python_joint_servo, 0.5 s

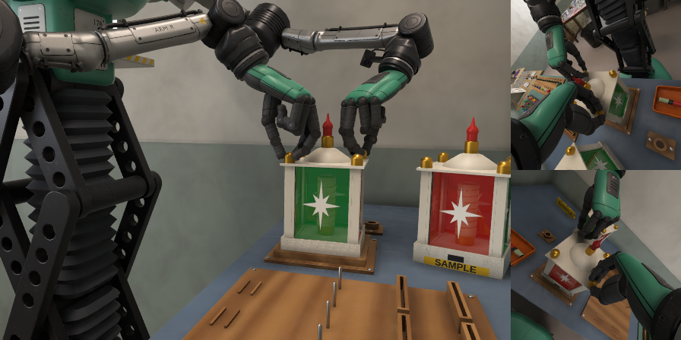R joints 15 16 -55 112 -6 -83 50, 370 26 975, 0 1 -100, 99 13 0, 8, tips 11 36 123, 24 57 124, 6 60 125, -9 41 57, -21 41 52. L joints 52 18 -48 51 79 -100 -112, 476 130 975, 1 0 -100, 70 72 1, 8, tips 19 -35 123, 23 -58 125, 6 -58 124, -10 -41 58, -21 -40 53. Torso joints 451. Base. Camera 523 -605 1028, -31 94 -13, 95 31 0
right.servo_j([0.256, 0.281, -0.955, 1.963, -0.108, -1.442, 0.877])
right.gripper.move(0.008)
right.move_thumb(0.011, 0.036, 0.123)
right.move_index(0.024, 0.057, 0.124)
right.move_middle(0.006, 0.060, 0.125)
right.move_ring(-0.009, 0.041, 0.057)
right.move_little(-0.021, 0.041, 0.052)
left.servo_j([0.904, 0.315, -0.840, 0.892, 1.387, -1.743, -1.951])
left.gripper.move(0.008)
left.move_thumb(0.019, -0.035, 0.123)
left.move_index(0.023, -0.058, 0.125)
left.move_middle(0.006, -0.058, 0.124)
left.move_ring(-0.010, -0.041, 0.058)
left.move_little(-0.021, -0.040, 0.053)
torso.move(0.451)
base.move(0.000, 0.000, 0.000)

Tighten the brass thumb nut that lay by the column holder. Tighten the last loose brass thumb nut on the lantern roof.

right.servo_j([0.257, 0.282, -0.957, 1.959, -0.111, -1.442, 0.875])
right.gripper.move(0.000)
right.move_thumb(0.012, 0.037, 0.123)
right.move_middle(0.005, 0.060, 0.124)
right.move_little(-0.021, 0.041, 0.051)
left.servo_j([0.904, 0.314, -0.841, 0.892, 1.386, -1.744, -1.946])
left.gripper.move(0.000)
left.move_thumb(0.019, -0.036, 0.123)
left.move_index(0.024, -0.058, 0.124)
left.move_ring(-0.009, -0.041, 0.058)
left.move_little(-0.021, -0.041, 0.051)
